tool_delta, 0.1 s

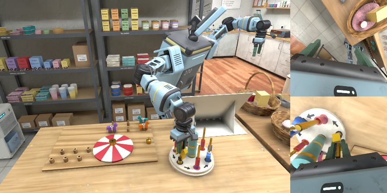R 157 615 686, -1 100 1, -82 0 -57, 18. L 861 347 1450, 0 100 0, -69 0 -72, 110. Base. Camera 727, -1 44 90, 100 2 0

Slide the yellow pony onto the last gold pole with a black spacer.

R500500516500500500515 L500500500 B500500500
